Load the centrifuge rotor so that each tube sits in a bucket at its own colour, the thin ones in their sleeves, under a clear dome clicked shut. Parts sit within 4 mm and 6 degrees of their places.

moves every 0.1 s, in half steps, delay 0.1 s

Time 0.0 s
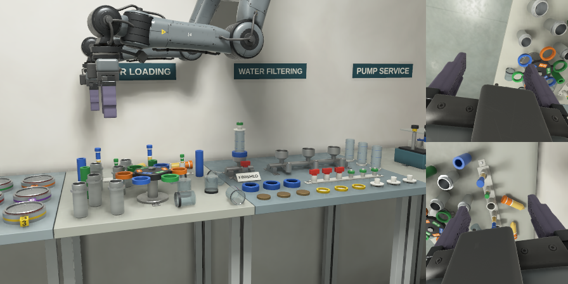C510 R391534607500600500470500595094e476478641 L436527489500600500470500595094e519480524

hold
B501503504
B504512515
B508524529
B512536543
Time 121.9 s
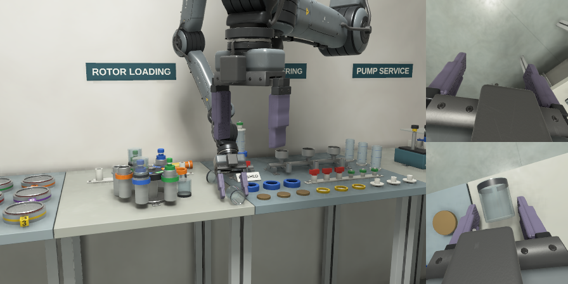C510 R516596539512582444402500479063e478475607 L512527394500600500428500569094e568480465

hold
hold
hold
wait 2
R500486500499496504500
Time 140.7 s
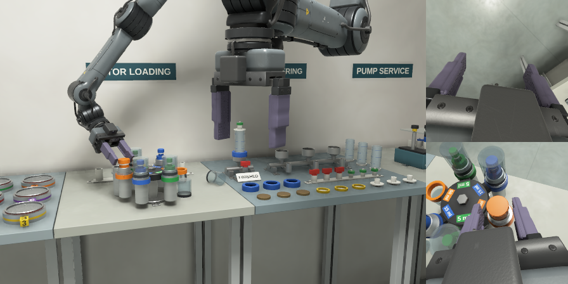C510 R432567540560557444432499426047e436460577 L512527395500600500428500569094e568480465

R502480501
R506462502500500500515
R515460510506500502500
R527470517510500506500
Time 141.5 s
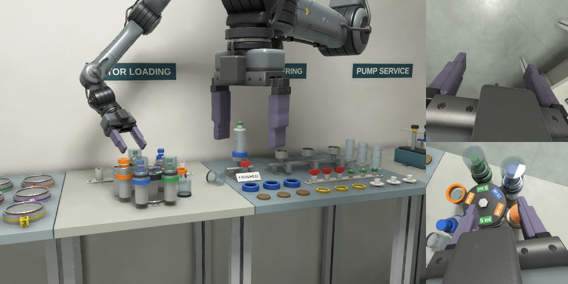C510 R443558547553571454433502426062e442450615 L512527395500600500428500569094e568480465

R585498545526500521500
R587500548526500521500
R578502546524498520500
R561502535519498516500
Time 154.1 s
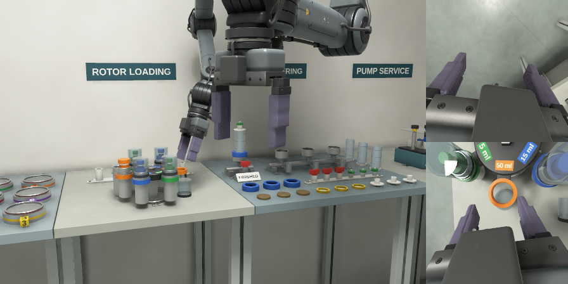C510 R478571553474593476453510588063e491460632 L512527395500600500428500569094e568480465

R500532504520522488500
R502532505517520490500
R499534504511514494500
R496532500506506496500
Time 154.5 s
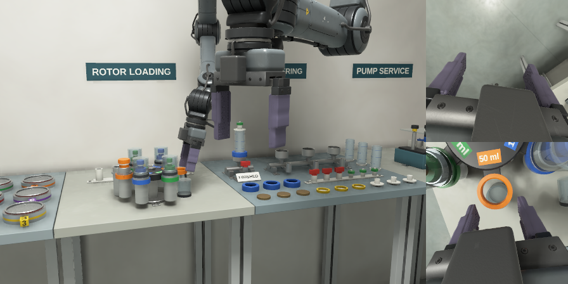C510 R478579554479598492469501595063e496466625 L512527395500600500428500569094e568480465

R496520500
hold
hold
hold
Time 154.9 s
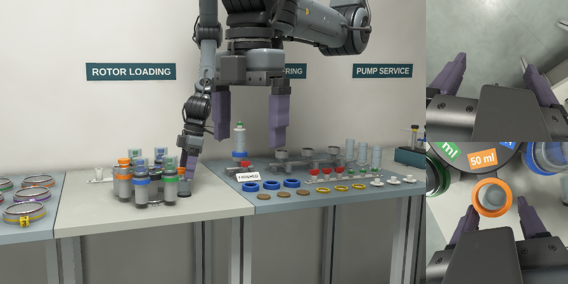C510 R477582554480598494470500595063e496467623 L512527395500600500428500569094e568480465

R497514497
R493530495
R491534494
R493530497498500499471
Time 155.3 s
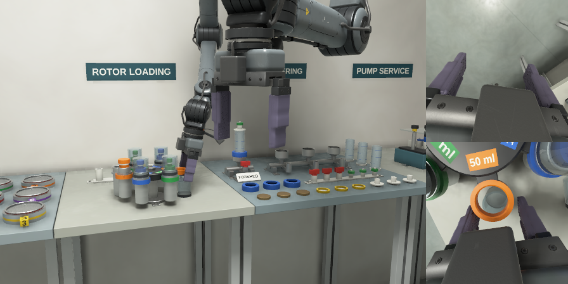C510 R476586554480598494470500595063e496470620 L512527394500600500428500569094e568480465

R496520499
R498510499
hold
R499502504
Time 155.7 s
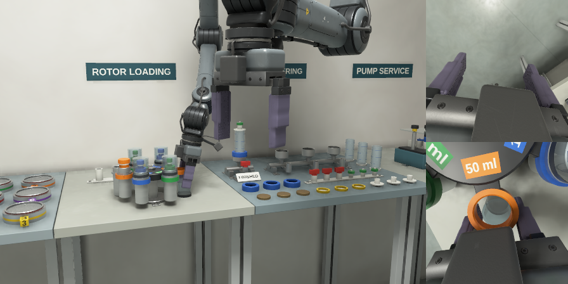C510 R475590553481598493470501595052e496471618 L512527394500600500428500569094e568480465

hold
hold
hold
hold
R500500500
hold
hold
hold
R500500500500500500511
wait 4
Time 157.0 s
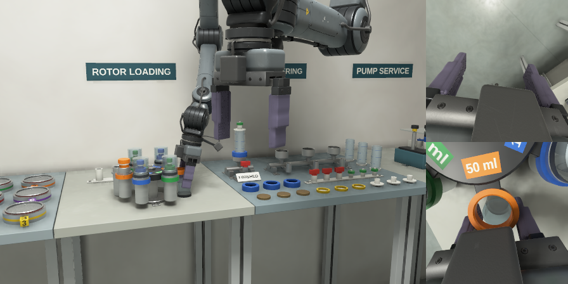C510 R475590553481598493470501595060e496471618 L512527395500600500428500569094e568480465

hold
R499496502
R501486503
R504474506
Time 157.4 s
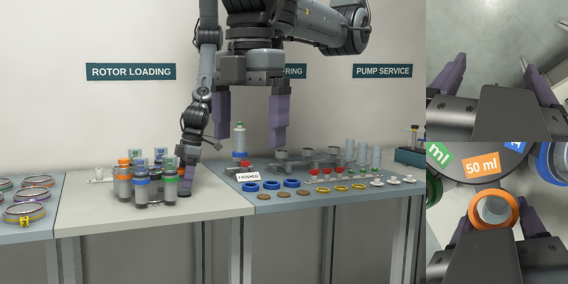C510 R476589553481598493470501595063e496470619 L512527394500600500428500569094e568480465

R505464504
R506460502
R506466502
R504478501
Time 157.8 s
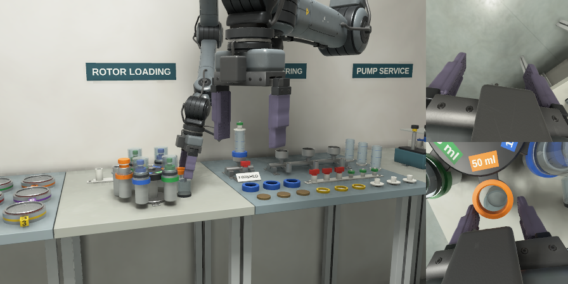C510 R477581554481598493470501595063e496466624 L512527395500600500428500569094e568480465

R501490498
hold
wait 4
R501500498
hold
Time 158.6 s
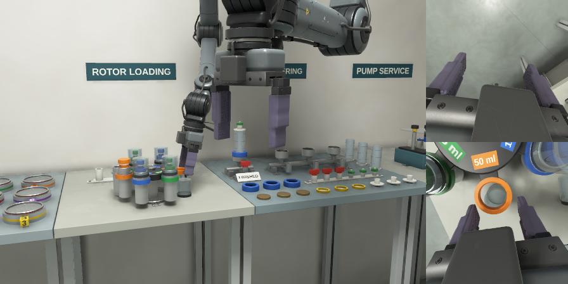C510 R477579554481598493470501595063e496466625 L512527395500600500428500569094e568480465

hold
hold
R502498501502500501500
R504496501
R502508501
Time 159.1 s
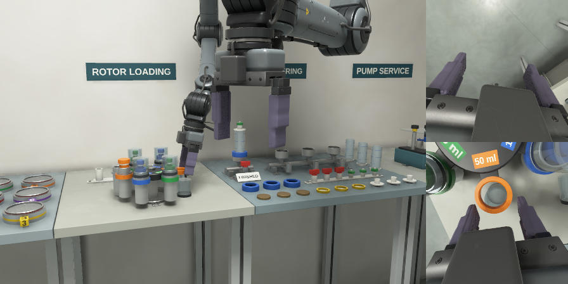C510 R477579554480598494470500595063e497466625 L512527394500600500428500569094e568480465

R497522501
R496518499
hold
R500500500
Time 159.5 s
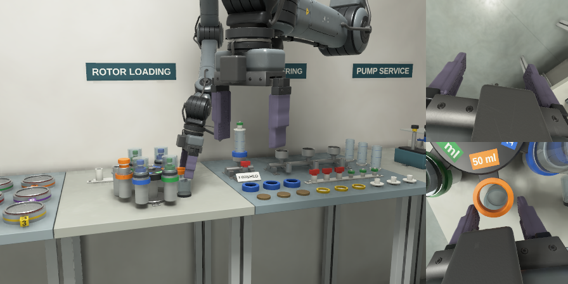C510 R477582554480598494470500595063e497467623 L512527395500600500428500569094e568480465

hold
R500502500
R496514499
R494528500
R492534499
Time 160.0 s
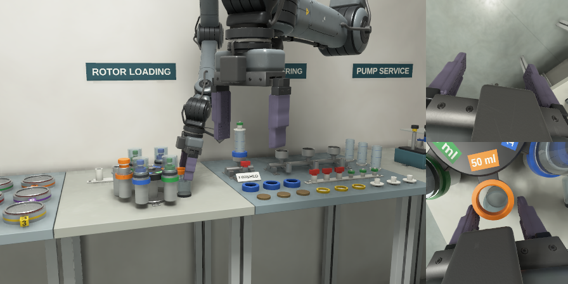C510 R476585554480598494470500595063e497469621 L512527395500600500428500569094e568480465

R493532497500500500471
R496520499
R498510499
hold
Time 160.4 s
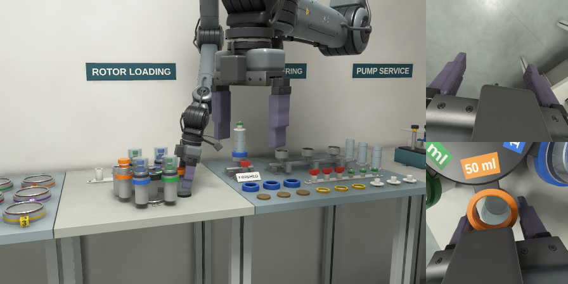C510 R475590554480598494470500595063e497471618 L512527395500600500428500569094e568480465

hold
hold
hold
hold
hold
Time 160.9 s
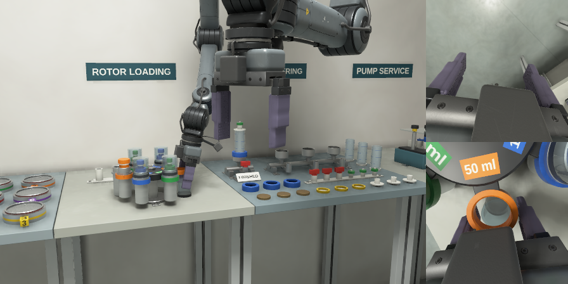C510 R475590553480598494470500595052e497471618 L512527394500600500428500569094e568480465

hold
R499500504500500500511
hold
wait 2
R499500502
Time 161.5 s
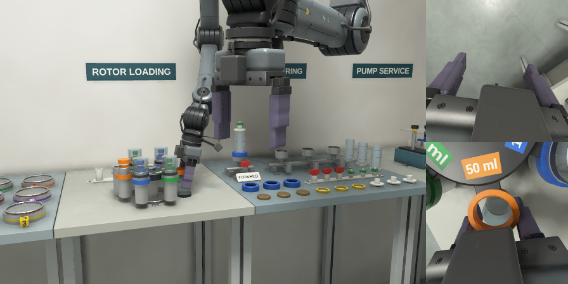C510 R475590554480598494470500595062e497471618 L512527394500600500428500569094e568480465

hold
R503494499
R504482501
R504470501e494486521
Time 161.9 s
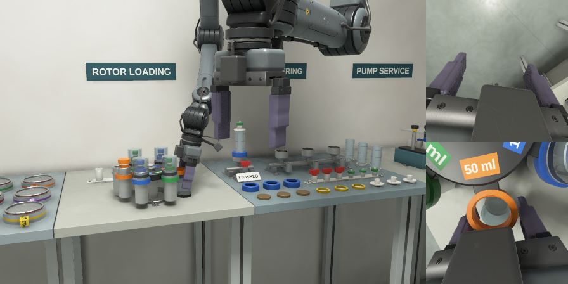C510 R476589554481598494470500595063e497470619 L512527394500600500428500569094e568480465

R504460501e492482525
R506460502e497482525
R506470502
R504480500
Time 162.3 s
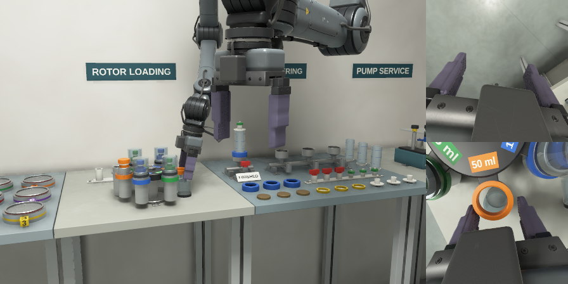C510 R477581554481598494470500595063e496466624 L512527395500600500428500569094e568480465

hold
hold
hold
R502496501
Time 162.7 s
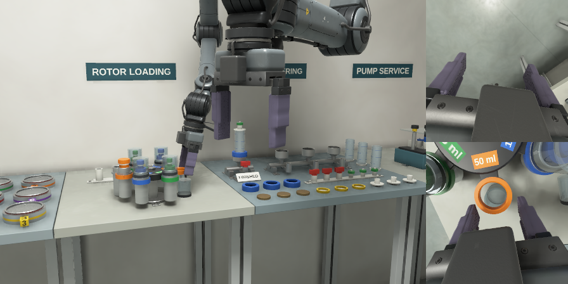C510 R477579554481598494470500595063e496466625 L512527395500600500428500569094e568480465

R504496501
R502508501
R498522499
R497518497
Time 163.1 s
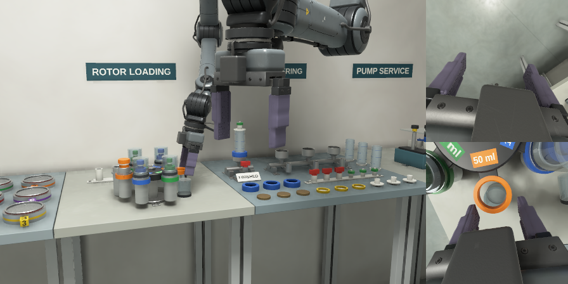C510 R477581554480598494470500595063e496467624 L512527395500600500428500569094e568480465

hold
hold
hold
hold
R497516501
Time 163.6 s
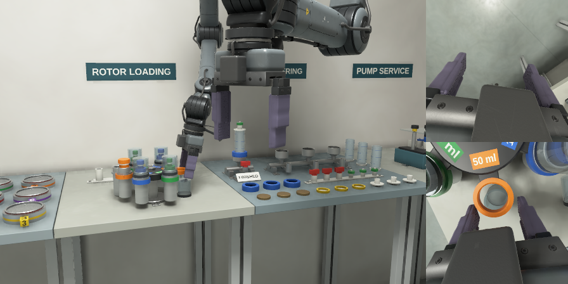C510 R477582554480598494470500595063e497467623 L512527395500600500428500569094e568480465

R494530500
R493534497
R493530497499500502471
R496522500
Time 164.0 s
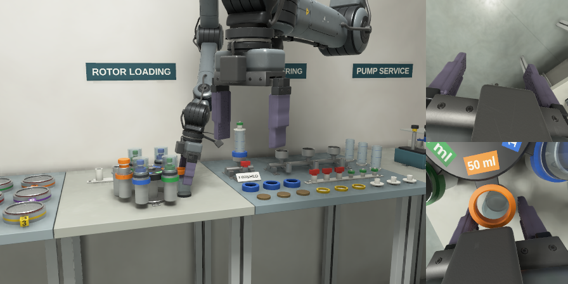C510 R476589554480598494470500595063e497470619 L512527394500600500428500569094e568480465

R498512499
hold
hold
hold
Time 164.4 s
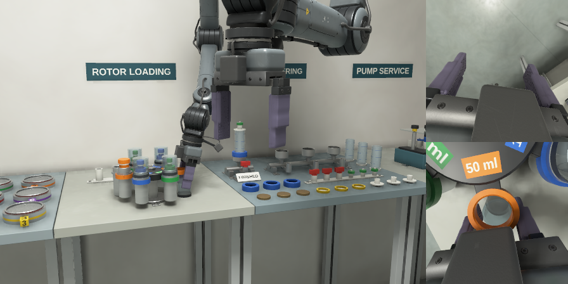C510 R475590553480598493470500595051e497471618 L512527394500600500428500569094e568480465

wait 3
R499500504501500498512
hold
R499500504
hold
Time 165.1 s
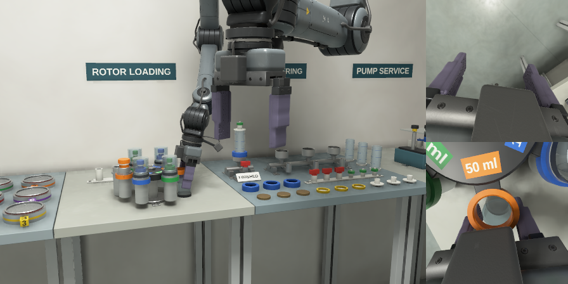C510 R475590553480598494470500595051e497471618 L513527394500600500428500569094e568480465

hold
hold
R503494499
R504482501
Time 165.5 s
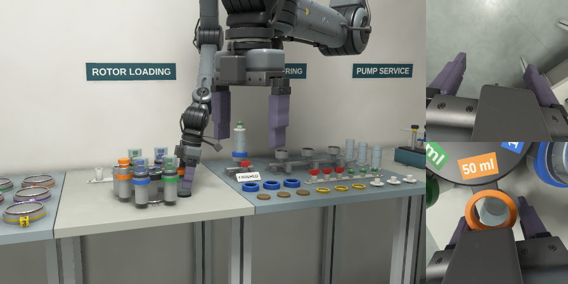C510 R475590554481598494470500595063e497471618 L512527395500600500428500569094e568480465

R504470501
R504460501
R506460502e492482525
R506468502
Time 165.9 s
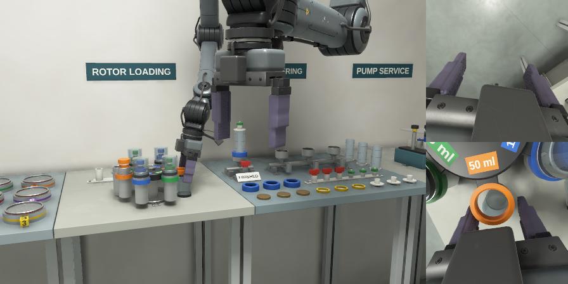C510 R476583554481598494470500595063e496467623 L512527395500600500428500569094e568480465

R504480500
R503492499
hold
hold
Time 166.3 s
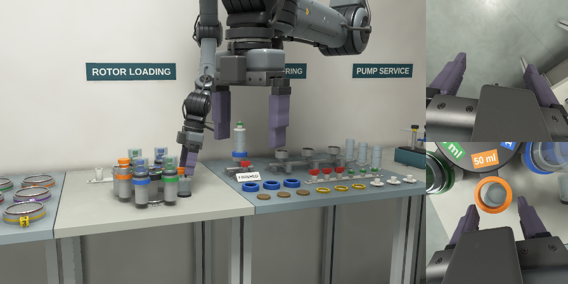C510 R477579554481598494470500595063e496466625 L512527395500600500428500569094e568480465

hold
R503494499498500506500
R504488500497500514500
R511488504494500521500
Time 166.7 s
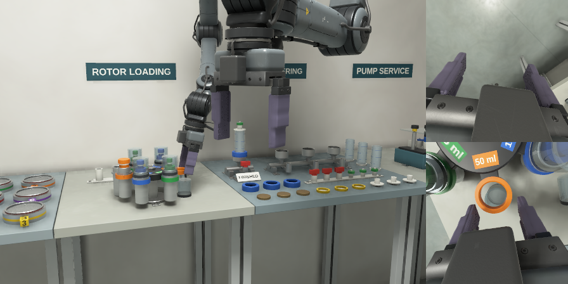C510 R477578554476597493470500595063e496466625 L512527395500600500428500569094e568480465

R516492504491500527500
R519494507491500529500
R519496506491500529500
R519498506491500529500
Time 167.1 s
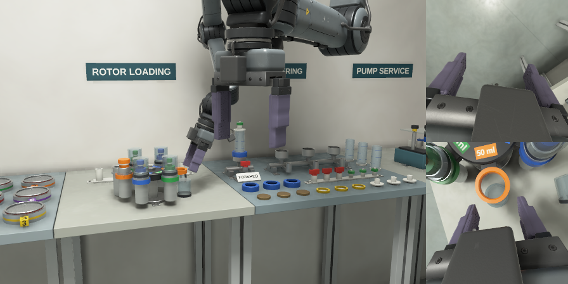C510 R481577556457589486470500595063e501467623 L512527395500600500428500569094e568480465

R517500505491500529500
R511504504492500525500
R502508501494500519500
R491516496497502512500
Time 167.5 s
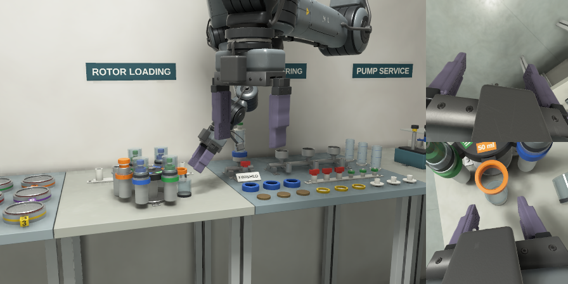C510 R484577556441578481470500595063e509469618 L513527395500600500428500569094e568480465

R485520494498502506500
R487514495499500502500
hold
hold
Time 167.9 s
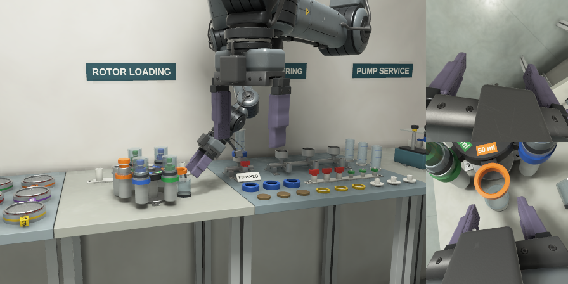C510 R481580555439577481470500595063e509471615 L512527395500600500428500569094e568480465

hold
R486518497
R473538493
R468542489
R472536489500500500471
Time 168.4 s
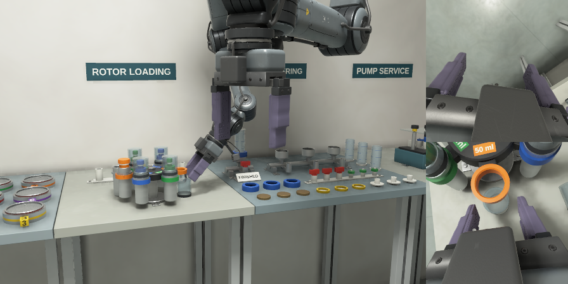C510 R477586554439577481470500595063e508474610 L512527394500600500428500569094e568480465

R481524493e484512481
R491512496e488506493
Re496500499
hold
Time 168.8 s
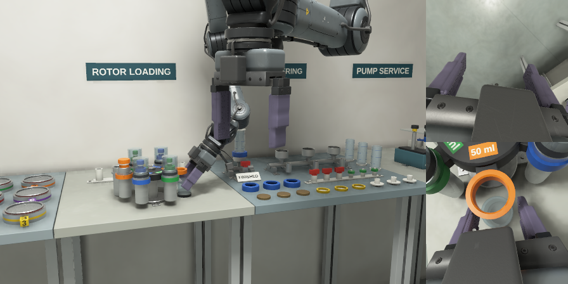C510 R474590553439577481470500595059e506476607 L512527395500600500428500569094e568480465

hold
hold
hold
hold
R519492507
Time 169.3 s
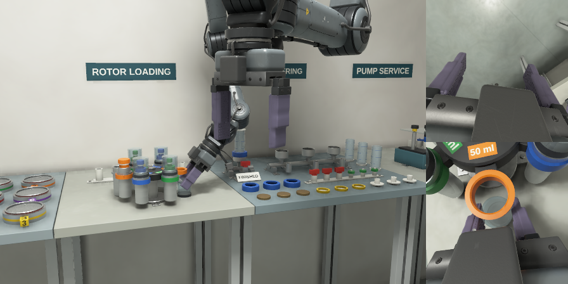C510 R474590553439577481470500595044e506476607 L512527395500600500428500569094e568480465

R537482515
R548474519
R545468516
R529464509500498500500
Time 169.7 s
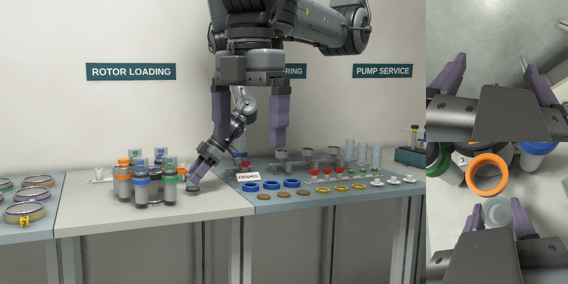C510 R483585557439577481470500595044e510473612 L512527395500600500428500569094e568480465

R509460504
R496442500500496500500
R491422494
R480412492499494502500e467470549
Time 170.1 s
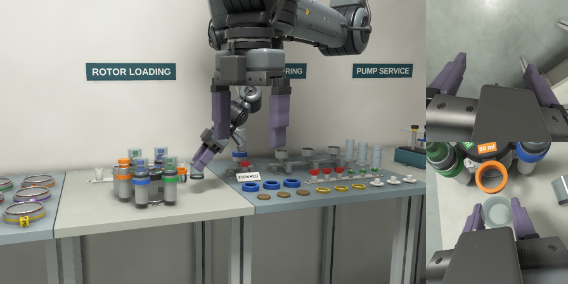C510 R484572557440577480468500595044e508467621 L512527395500600500428500569094e568480465

R468410487499494502500e458470546
R452416485500494500500
R437428479500494500500
R424446474499494502500
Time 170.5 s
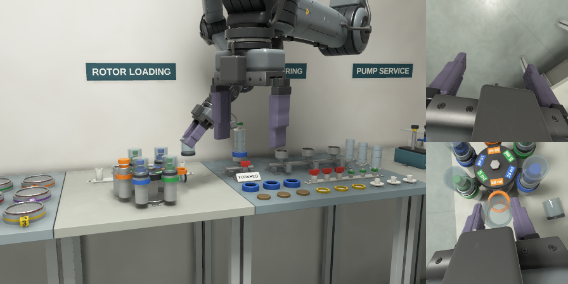C510 R474553553441577477463500593044e498461630 L512527395500600500428500569094e568480465

R419464470499494502500
R429480474
R441492481500496500500
R452498485
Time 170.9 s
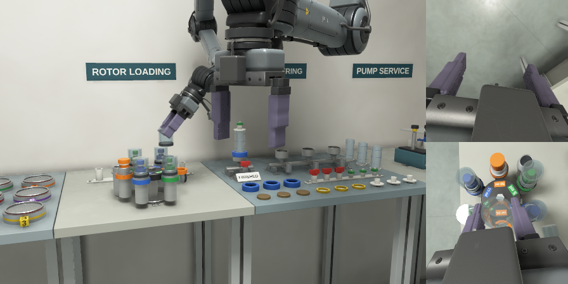C510 R458548548441577475460499592044e488460631 L512527394500600500428500569094e568480465

R448498484498496499500e458498496
R434502476498496499500e447496494
R417504471500494500500
R415508470500494500500
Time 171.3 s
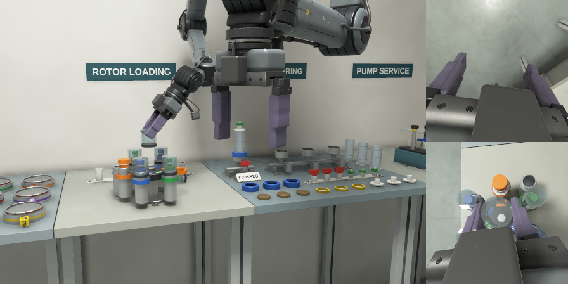C510 R443548543442577472457500590044e478459630 L512527395500600500428500569094e568480465

R420514474500496500500
R445520482500496500500
R470522490
R491516496
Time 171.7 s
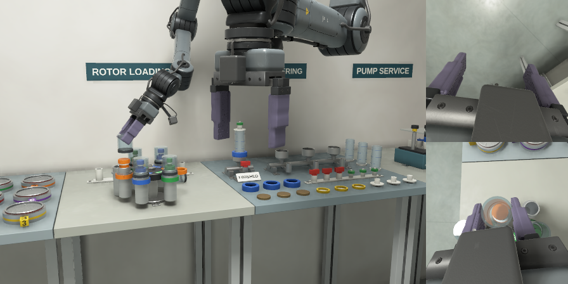C510 R430553539443576471454500589044e472460626 L512527395500600500428500569094e568480465

R498506499
hold
hold
hold
R500510500
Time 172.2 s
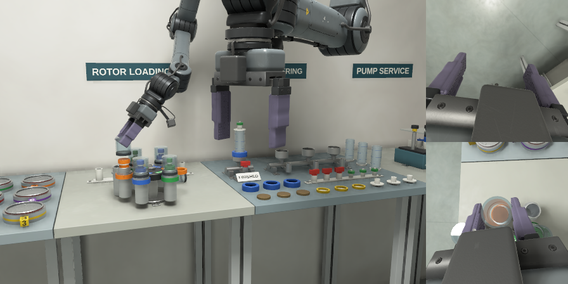C510 R430553539443577471454500589044e472461626 L512527395500600500428500569094e568480465

R500522500
R501528498
R501528498
R500528500
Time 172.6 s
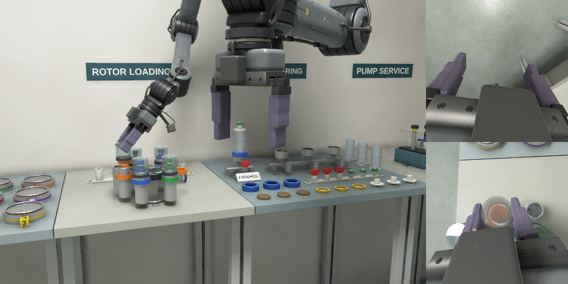C510 R430559538443576471454500589044e473463624 L512527395500600500428500569094e568480465

R500528500
R500528500
R500528500
R500522500
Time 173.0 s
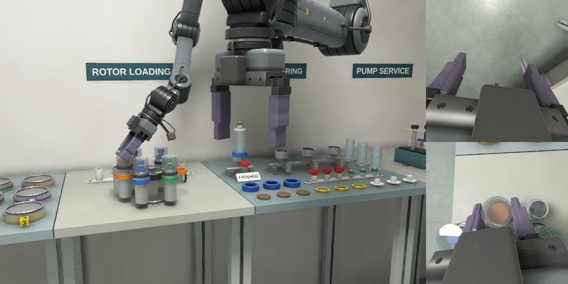C510 R430565539443576471454500589044e475466621 L512527395500600500428500569094e568480465

R502514501
R502514501
R502516501
R502518501
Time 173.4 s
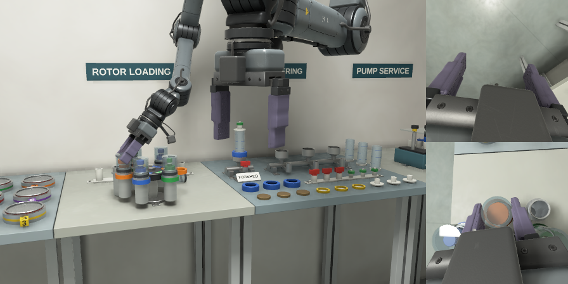C510 R430566538442576471454500589044e476467620 L512527395500600500428500569094e568480465

hold
hold
hold
R502508501501500498514e490498498
